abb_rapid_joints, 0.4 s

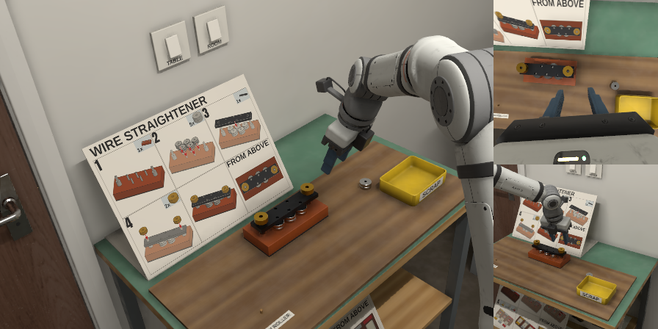R joints 53 29 89 19 47 129, 486 -471 164, 35 -7 -93, -22 -98 0, 46. Torso joints 436. Camera 147 405 825, 44 -69 -57, -88 -47 -10
MoveAbsJ [52.6,29.5,89.1,18.6,46.8,128.9], vmax, fine, tool0;
g_MoveTo 46.3;
Set_torso [435.7];

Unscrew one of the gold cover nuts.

MoveAbsJ [43.7,43.3,65.5,1.7,68.6,148.6], vmax, fine, tool0;
